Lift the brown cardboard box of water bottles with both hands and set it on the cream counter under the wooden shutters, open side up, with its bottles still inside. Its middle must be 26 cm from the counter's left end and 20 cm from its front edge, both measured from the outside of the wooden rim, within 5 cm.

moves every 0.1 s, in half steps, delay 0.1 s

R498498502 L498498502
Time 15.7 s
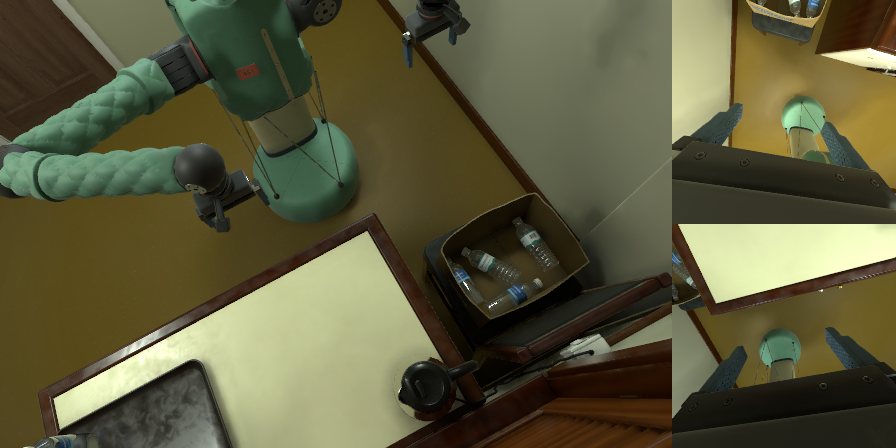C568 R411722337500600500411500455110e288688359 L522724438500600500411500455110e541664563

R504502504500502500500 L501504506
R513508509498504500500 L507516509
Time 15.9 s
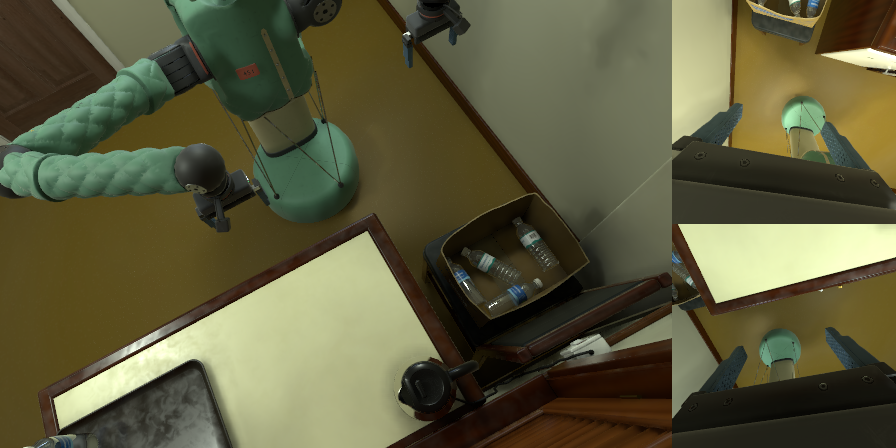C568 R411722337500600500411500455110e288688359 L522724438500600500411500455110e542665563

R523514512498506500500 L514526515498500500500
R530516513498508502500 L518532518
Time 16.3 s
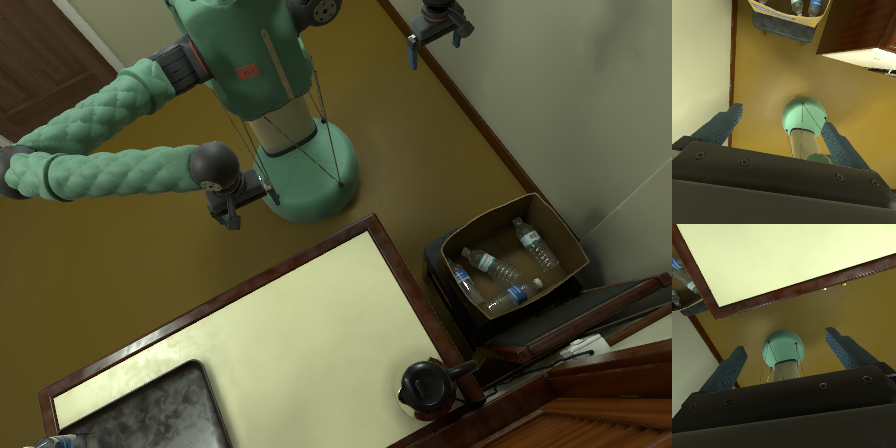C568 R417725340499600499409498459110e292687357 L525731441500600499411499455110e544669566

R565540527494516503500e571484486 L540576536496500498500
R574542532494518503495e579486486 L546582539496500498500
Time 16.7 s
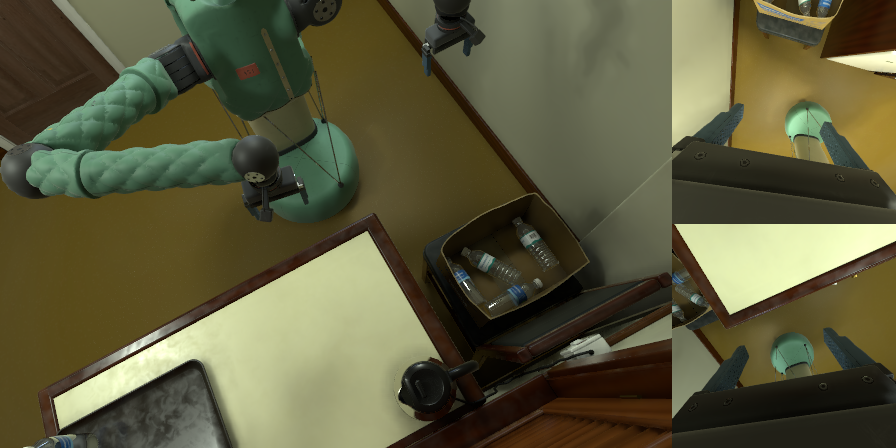C568 R430733345496600495405495470105e306683355 L533746447500600496411499455107e552686575

R574546530492518501500e591492490 L546586537496500498500
R572546531492518501497e594494492 L546584533496500498500e519588532
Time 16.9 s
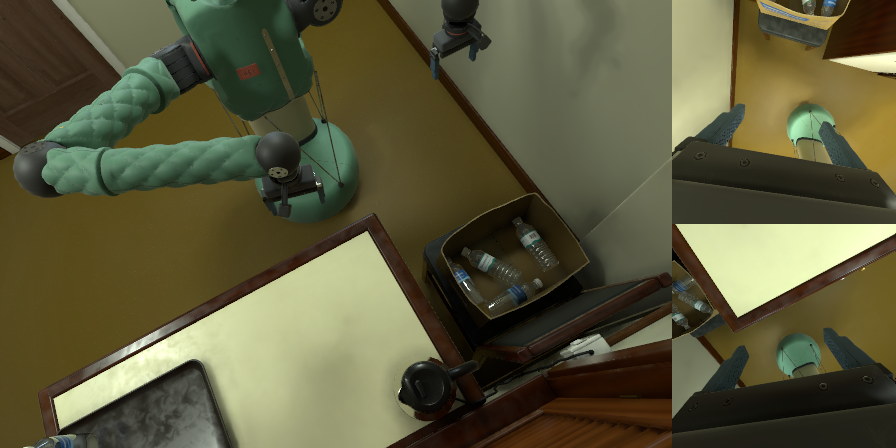C568 R441740349494600493403493478105e315682354 L540758452500600494410498456104e555698580

R574548532494518501500e598498494 L548586531496500498500e503552530
R571544529494518501500e598500498 L549582529496500496497e493520527
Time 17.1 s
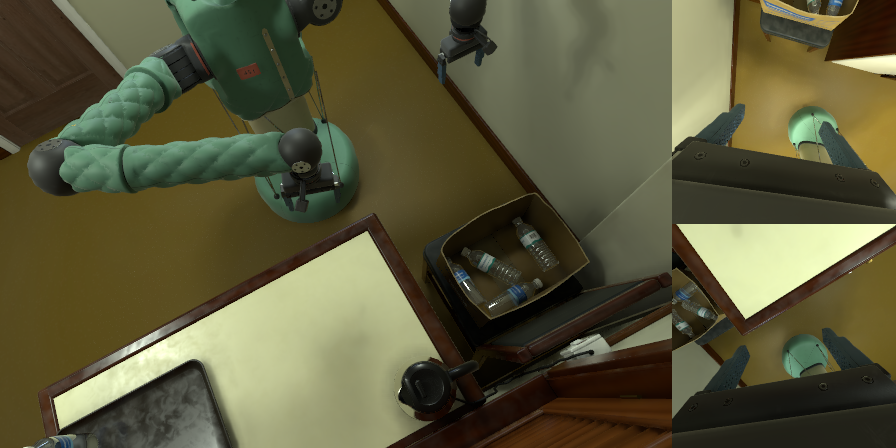C568 R449745352493599490402491485102e324681354 L546768455500600492410497456104e558709584

R569546527492518501500e603502501 L549584525496500496500e492510519
R571548529492518501497e603504503 L552586519496500498500e499510508
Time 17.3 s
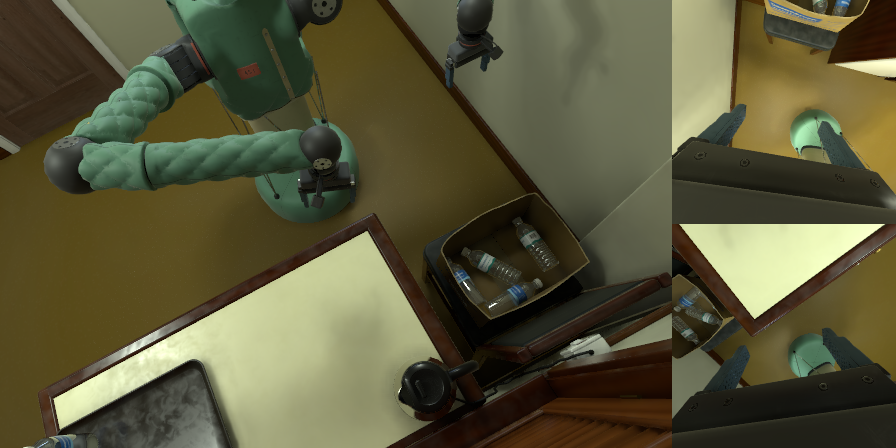C568 R457751355491599489401490492102e334680354 L551778458501600491410497456101e556711589

R574550530492518501500e607508505 L556588514496500498500
R573550528492518499500e605512507 L557586508496500498496
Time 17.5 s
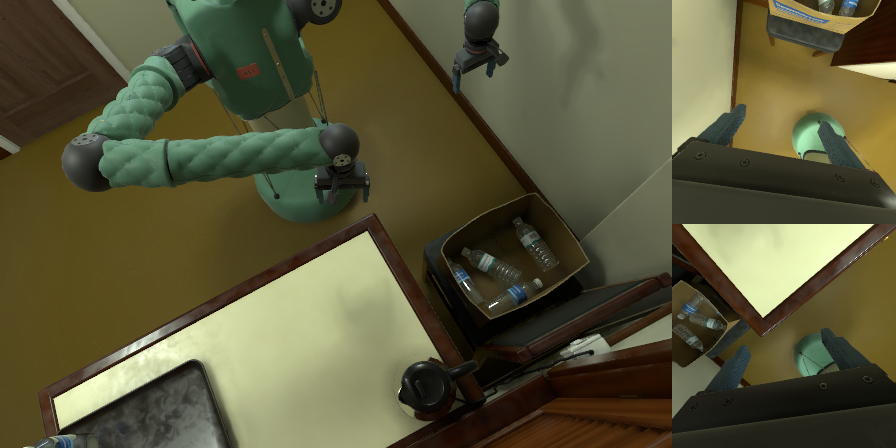C568 R465756358490599486401490499099e344680355 L557787460501599489410496456101e555710590

R573552528492518499500e606514511 L558586500494500499500
R571552527492518499497e606518515 L560584494494502497500
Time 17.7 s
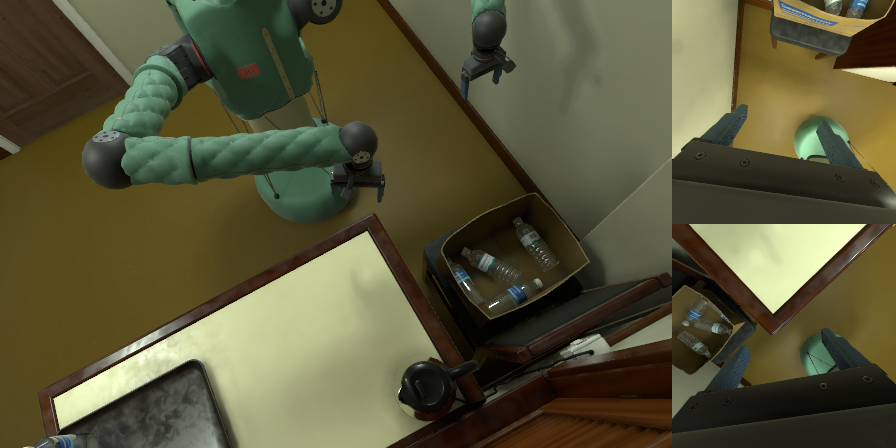C568 R474762361489598484401490507099e354680355 L564797460501599488410495456097e555711590

R569552527492518499500e604522517 L559580486494502497500
R569554525490518499500 L560578478494500499496
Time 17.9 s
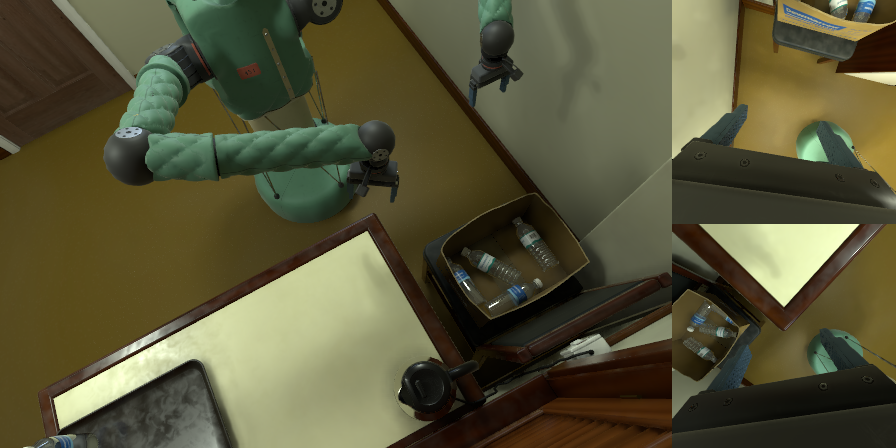C568 R482768364487598482402490514096e364681357 L571807459502599485410495457097e557715589

R569554523490518499500 L561574469494500499500
R567556525492518499496 L560572459494500497500
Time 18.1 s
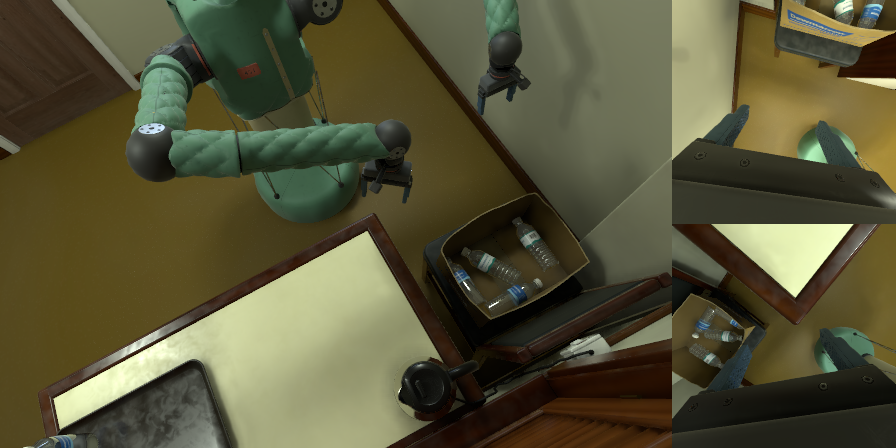C568 R490774367486597479403490521096e375683359 L578816457502599483410494457093e560722587

R567558523492520499500 L561570449492500497500
R565558521490520499500e602538533 L559564446492500497497
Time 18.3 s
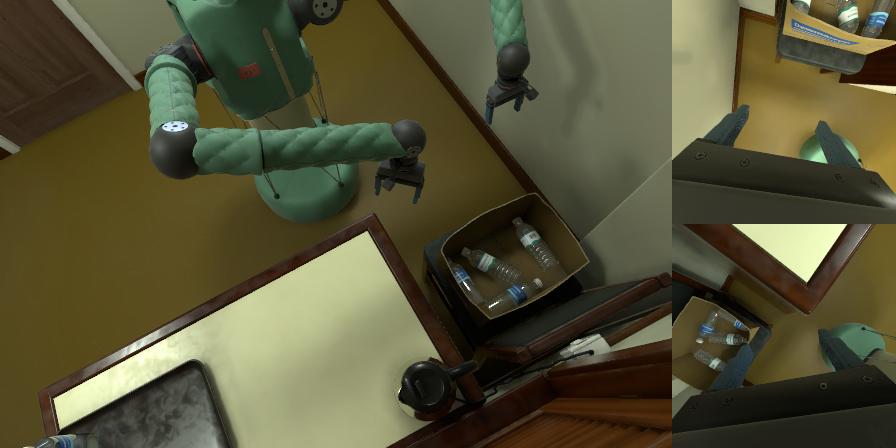C568 R498781369484596478405491528092e385686362 L584824452502598481410494458093e563733584

R565562521490518497500e602542537 L558560438494500497500
R565562521490518497497 L559554429494500499500
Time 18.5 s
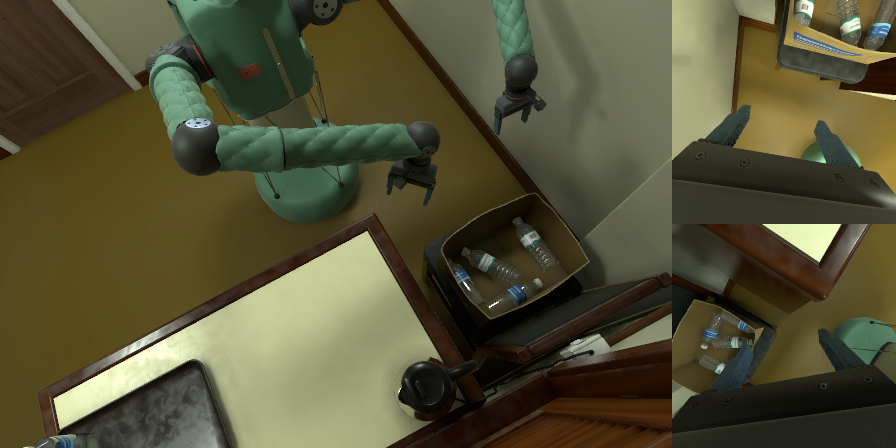C568 R505788371482595475407492536092e394689365 L591832446503598478409493458090e566746581

R562564518490518497500 L556548424494500499500
R562568516488520497500 L554542418494500497496
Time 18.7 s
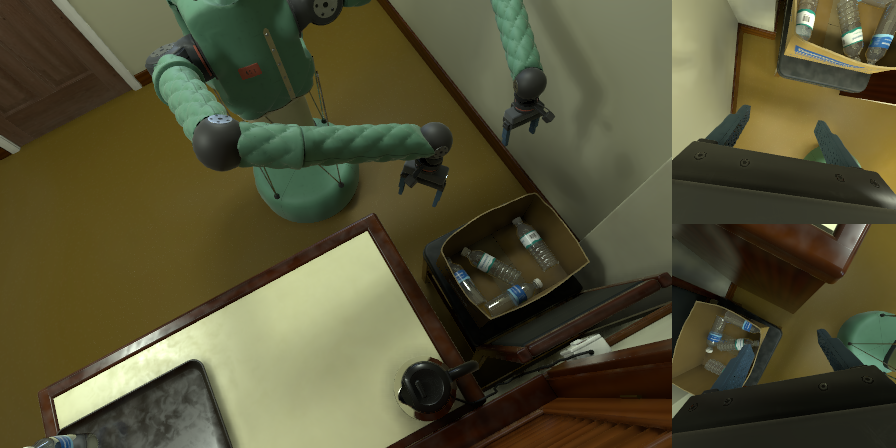C568 R512795373481594473410494543089e403693369 L598838438502597476409492458090e567762575

R558570514488520497500 L551536414494500497500
R554570512490518497497e579588528 L549530410494500497500e497608398
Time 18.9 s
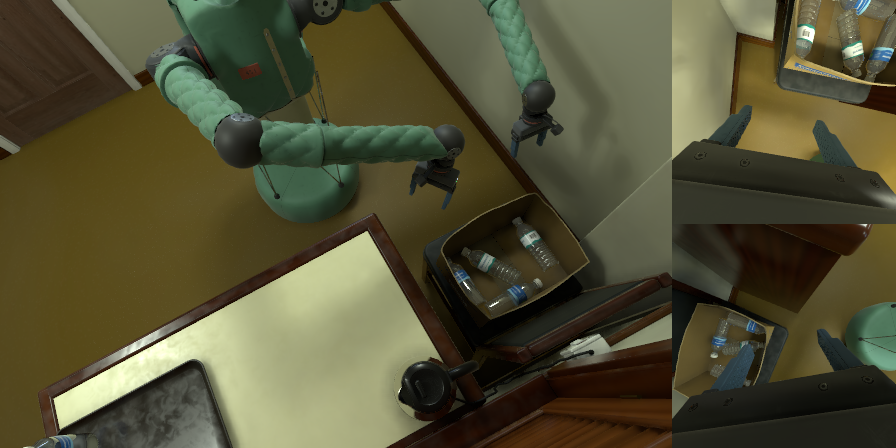C568 R519803375479593471413496550089e413698373 L604843430503597475409492459086e568777567

R551574511490518497500e570612517 L546526407494500497500
R547576507487518495500e562626512 L544522405494500497500
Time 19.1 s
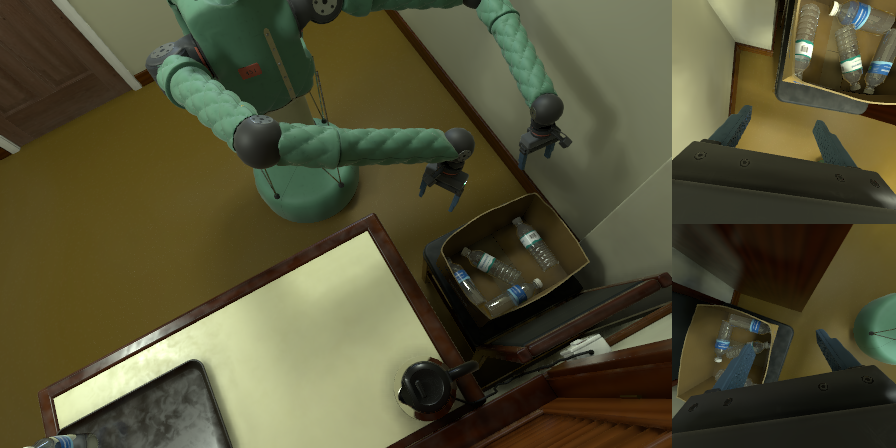C568 R525811376478592469417499556086e420706375 L609847420503596473409492459086e568788558

R545582503487518495500e560626520 L544518401
R540584500487518495496e555626524 L542516399494498499496
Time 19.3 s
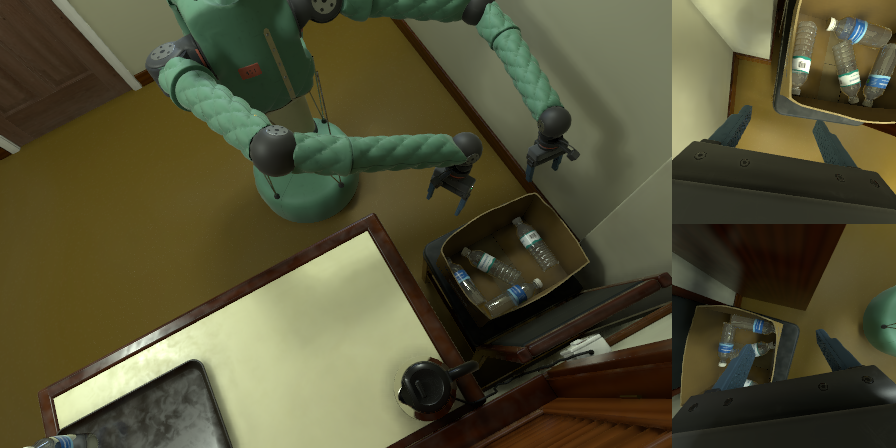C568 R531820376477591466421502561086e426717376 L614850410504596471409491460086e567796547

R534586494487518495500e547634523 L542514399494498499500
R525588491487518495500e543630528 L540512399494500499495
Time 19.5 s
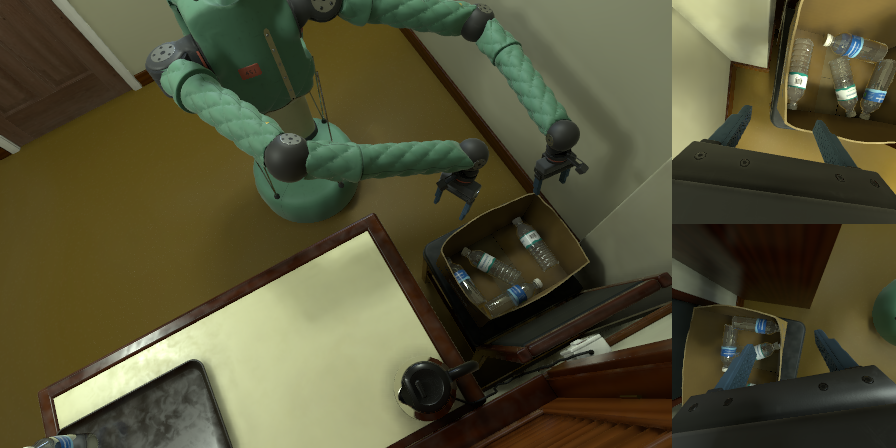C568 R536829376475590464426506567082e431729378 L619853399504595469409491459086e566801535

R517584488490516497500e540606534 L536508404496500496500
R513582487490514497500 L535506408496500496500
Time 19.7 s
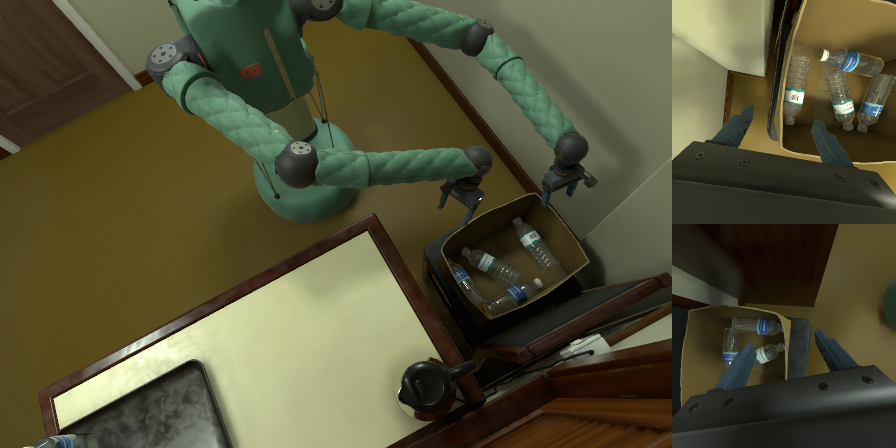C568 R538839375474589462431510571082e434741379 L624855388504595468409490460081e565805523

R508566485489512495500e523598530 L528504425496500498500
R505550489492508497497 L522500439496500498500
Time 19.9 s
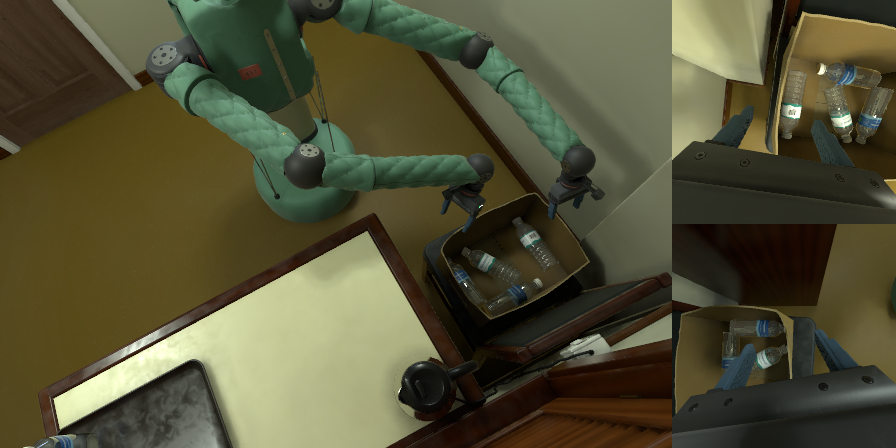C568 R540848373472588461434513574082e437749383 L628857379504594467409490461081e564806511

R499538490496506498497 L515498456
R501528494496504498497e515550529 L510498465
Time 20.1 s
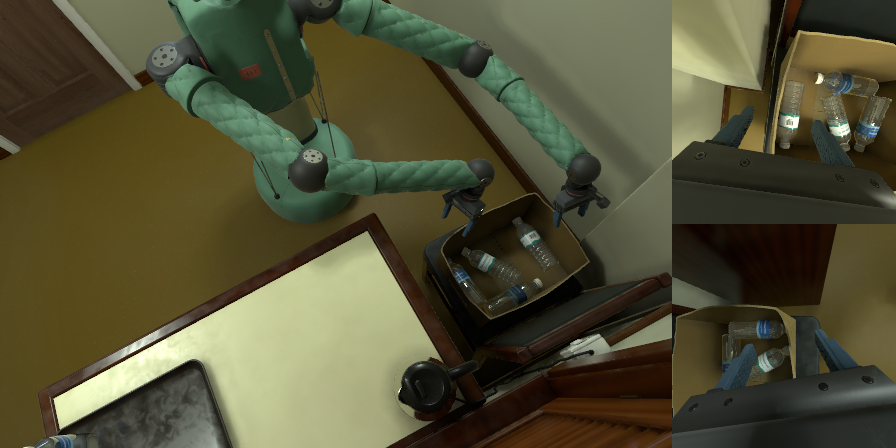C568 R541853372472587459437515576080e438757384 L630858373505594466409490461081e562807503

R500518496496504498500e513548525 L508496477498498498500
R498506500498502498500e514534521
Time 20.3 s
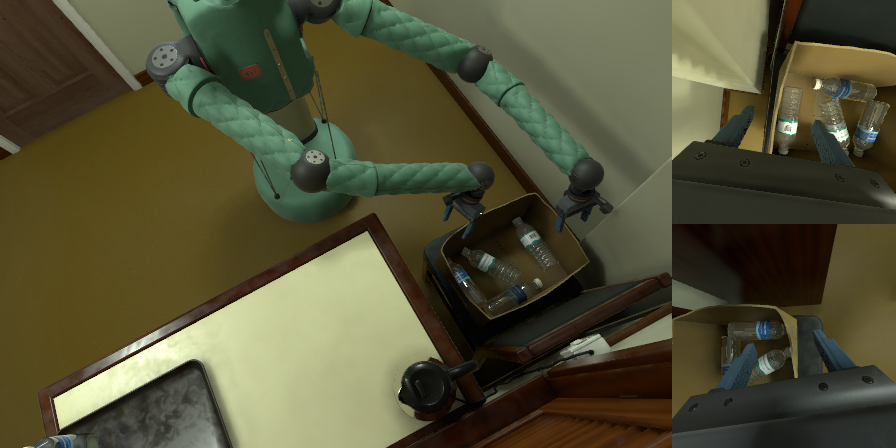C568 R541856371471587459438516577079e438760385 L631858369505594466409490461081e561806498

Re512526517 L500494500
R498496500
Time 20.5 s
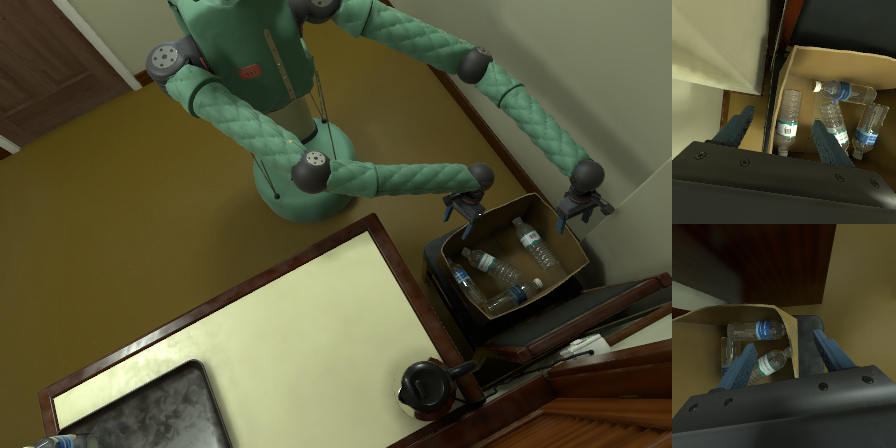C568 R541857371471586459439517577079e438762385 L632858369505594465409490460081e561806496

hold
hold
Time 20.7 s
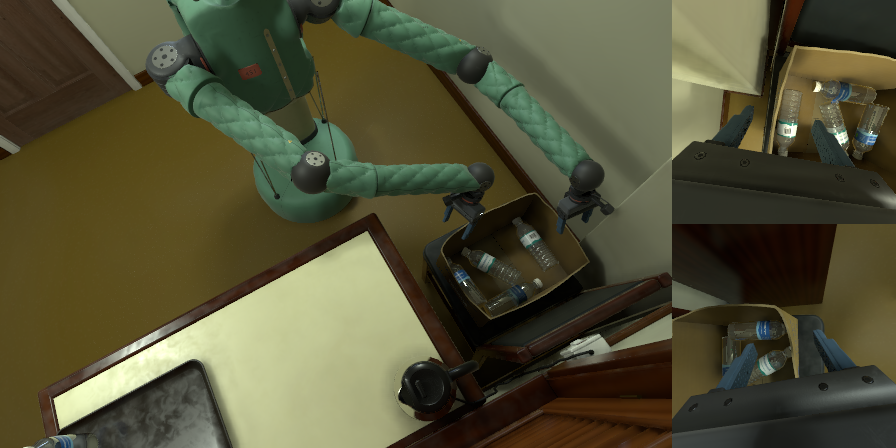C568 R541857371472586459439517577079e438762385 L632858369505594465409490460081e561806496

L498496500
hold
L496494500
R494492503 L496490502
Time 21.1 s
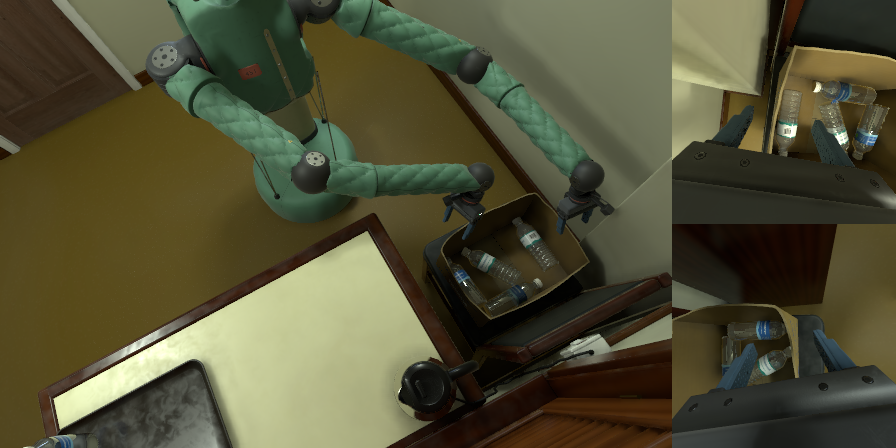C568 R541857371472586458439517577079e438762385 L632858369505594465409490460081e561806496

hold
hold
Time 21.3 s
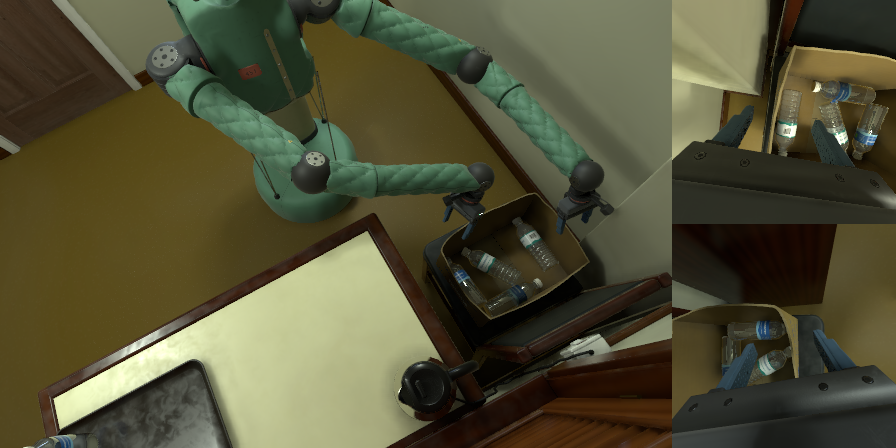C568 R541857371472586458439517577079e438762385 L631858369505594465409490460081e561806496

hold
R498504500 L498502500
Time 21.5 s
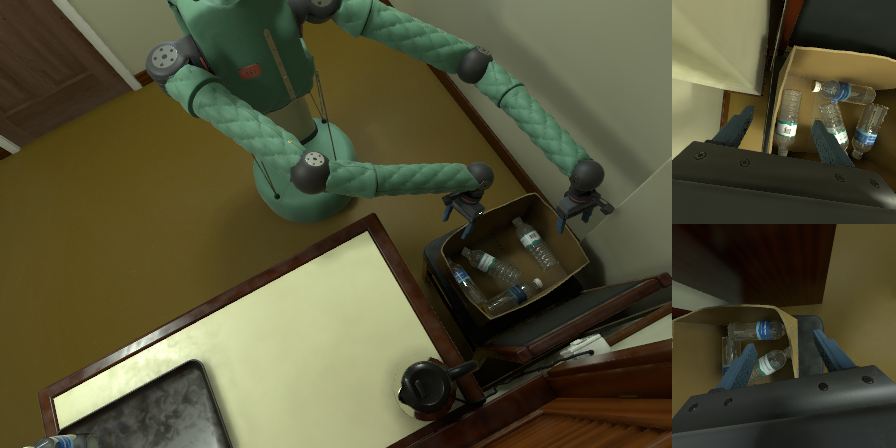C568 R541857371472586458439517577079e438762385 L631857369505594465409490460081e561806497

R498514498 L498512498500500500497
R500530498 L500530496
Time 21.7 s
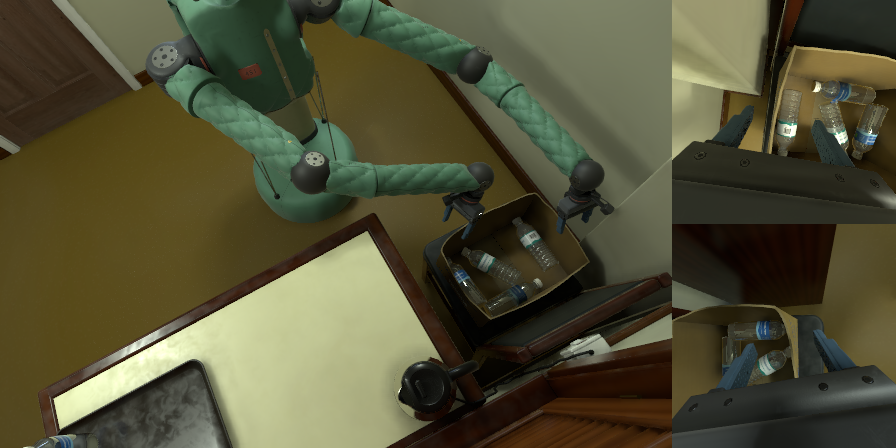C568 R541857371472586458439517577079e438762385 L632858369505594465409490460081e561806496

R500544496500500500491 L500542496500502500500
R500558498e514578539 L500556496500502500492
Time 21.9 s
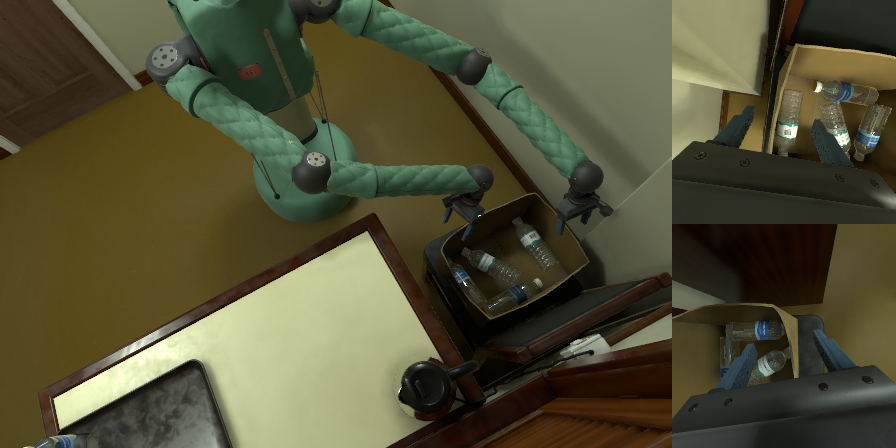C568 R541859371472586458439517577079e439764386 L632860368505594465409490460079e560807495

R500562498500500498484e512586539 L500562498500500500485
R496562500 L498560500
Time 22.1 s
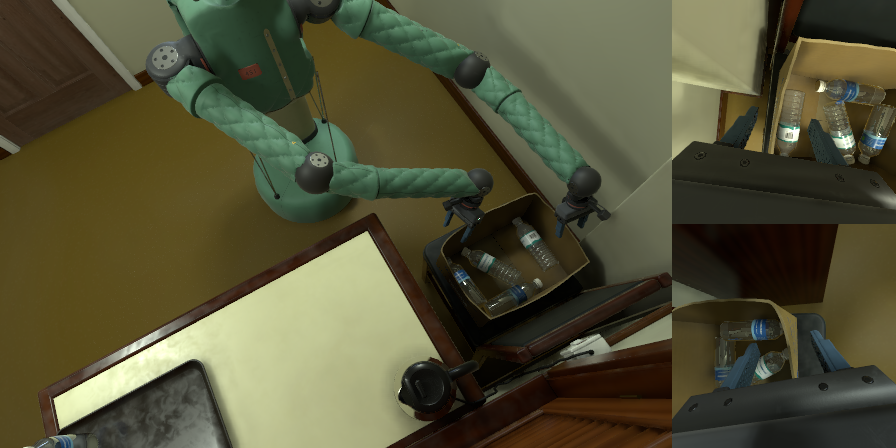C568 R542867370471586459439517577070e439770388 L632867368505594465408490461070e559809493

R496548500500500500497 L498546502500500498497
R496532502 L498530504
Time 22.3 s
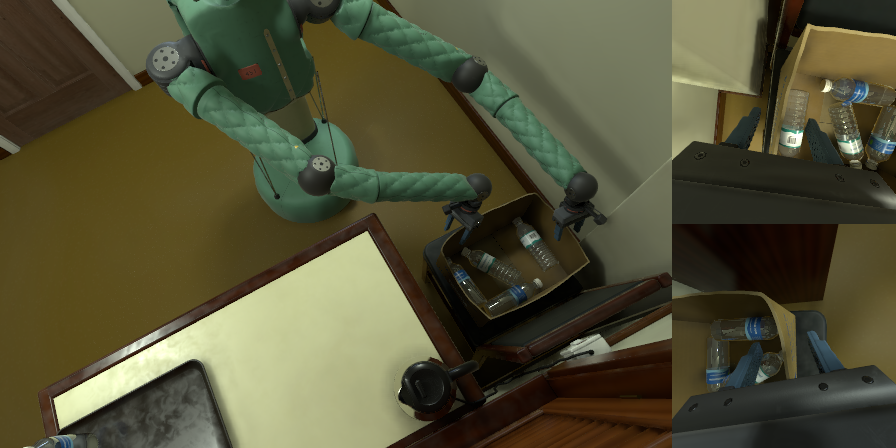C568 R542874370472587459439517577063e439777390 L632875367504594465409490461063e557811491

R498518502 L496518502
L496504500
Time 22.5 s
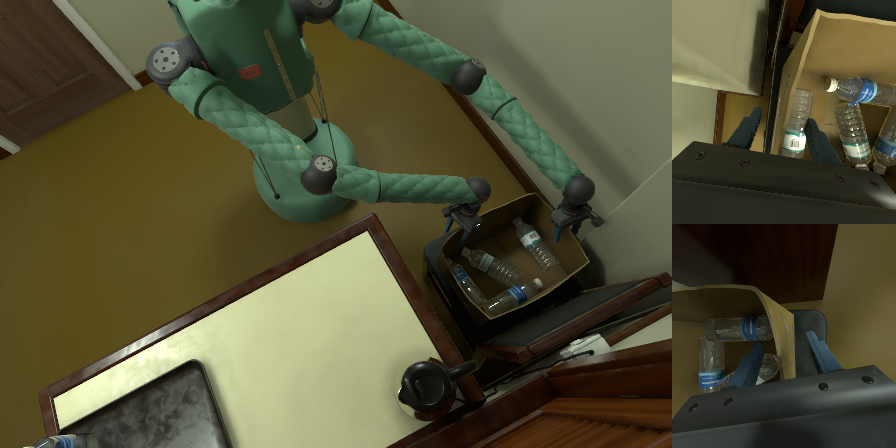C568 R542879370471587459439516578060e440780392 L632879368505594465408490461060e556812491

R496498500
R496496500500500498460 L498494500498498500460
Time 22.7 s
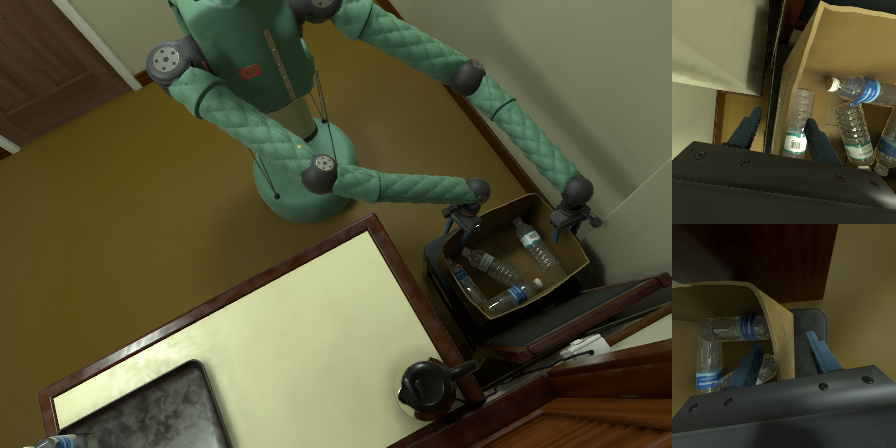C568 R542880370471587459439516577060e440780393 L632880368505594465408490461060e556813490

R496496500500500498460 L498494500498500500460
R498496500500500500461 L498496502500500500461
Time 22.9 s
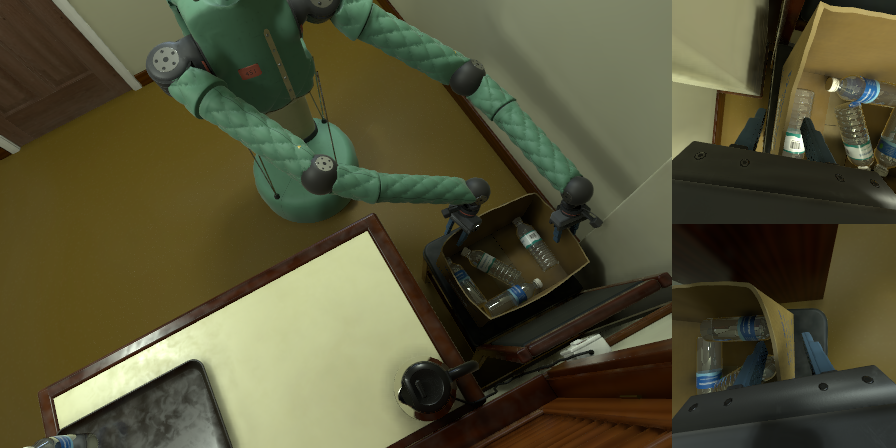C568 R541880370472587459439517577039e440780392 L632880367505593465409490461038e556813490

hold
hold
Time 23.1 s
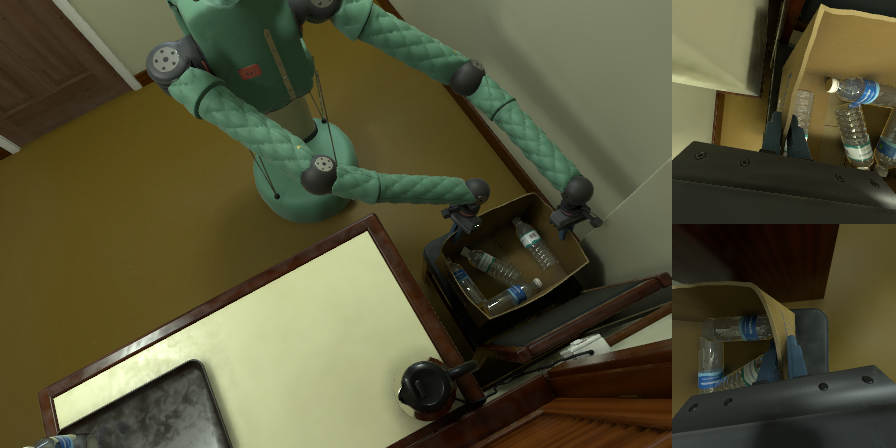C568 R541880370472587459439517577010e440780392 L632880368505593464408490461009e556813490

L496494500
R498496504
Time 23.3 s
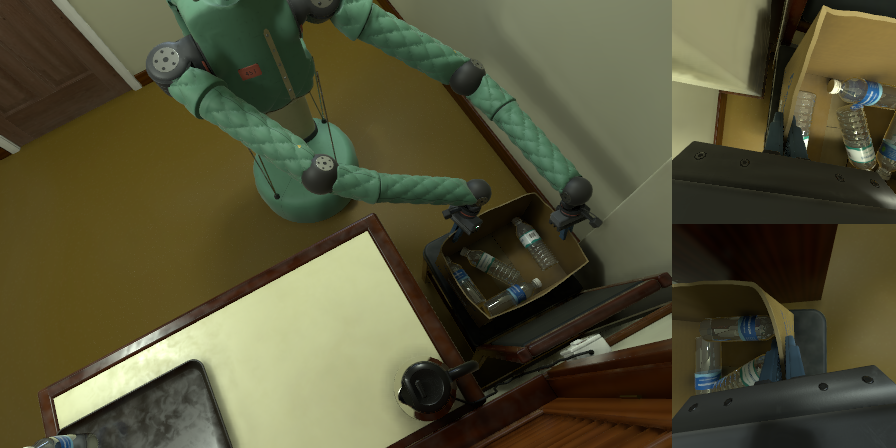C568 R541880370470587461439514578007e440781393 L632880368507594465409492460004e556813491

R498490504 L496488500
R497482506 L494478503
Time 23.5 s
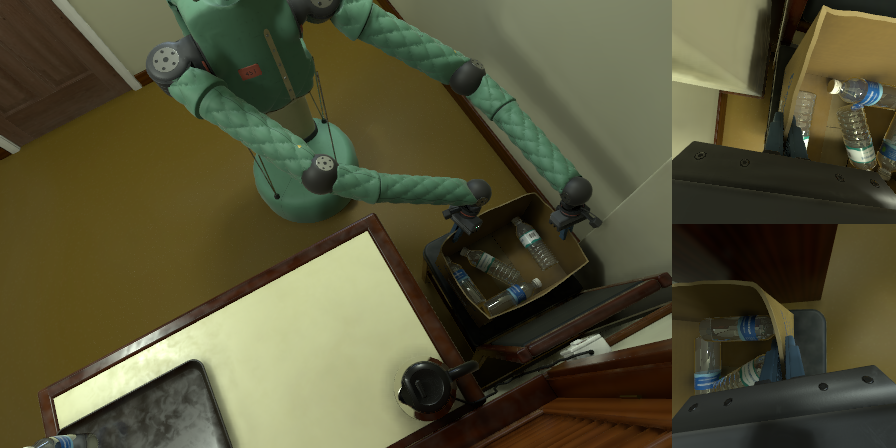C568 R541880370470587461439514578006e440781393 L632880368507594465409492460004e556813491

R497462506 L494460505
R496442504 L494438505
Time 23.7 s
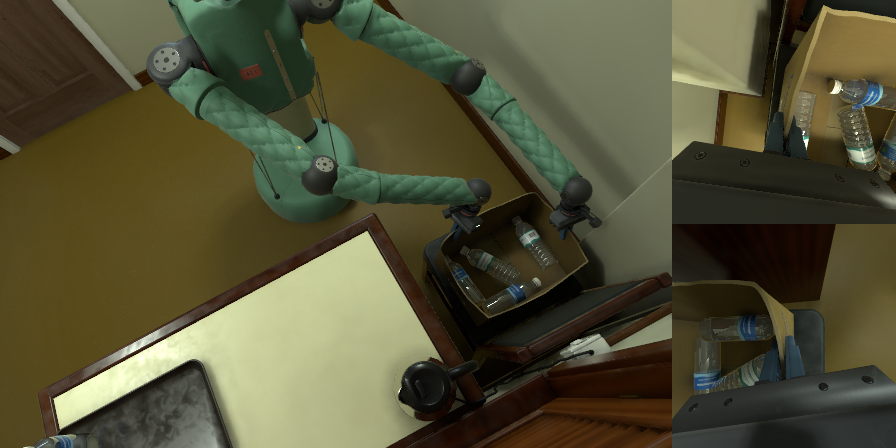C568 R541879371470587462439513578006e440780392 L632880368507594466409492460004e556813491

R494422505 L492416505e510478499
R495406507 L491406507
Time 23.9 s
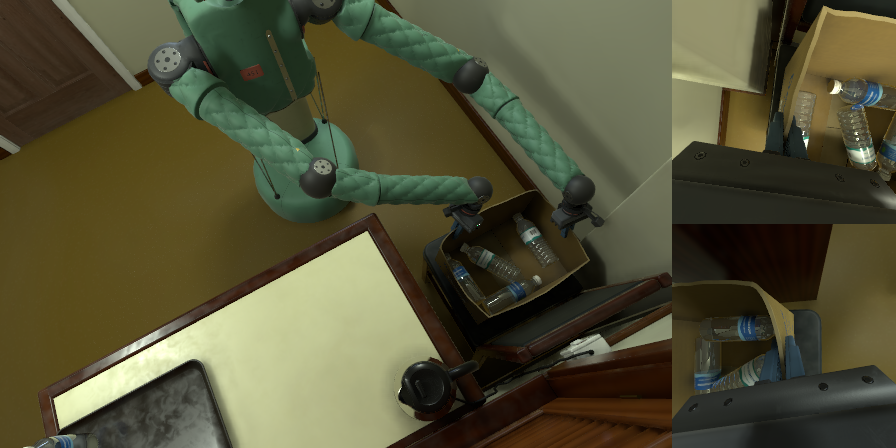C568 R541874371470588464439511579007e438777389 L632875368507595469408493460004e557811492

R495412509 L491406511
R497430506 L493424509
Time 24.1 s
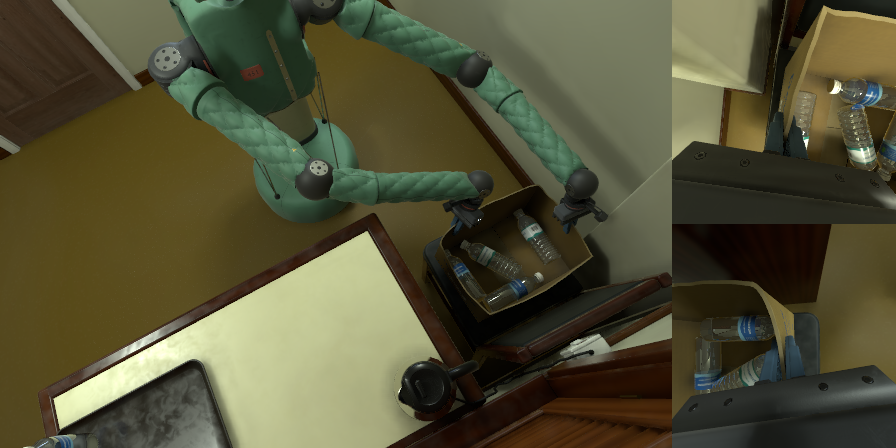C568 R541864372469588463439512578007e437771385 L632866369506595468409493460004e560808496

R498454500 L494452503
R502472498 L498472498
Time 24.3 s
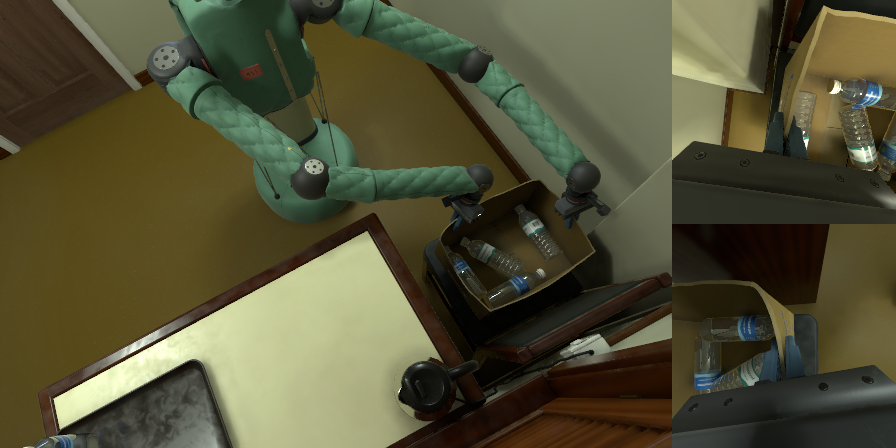C568 R540859373470588463439513578007e436766383 L631859370507594468409493460004e561806498

R504484498 L500484500
hold
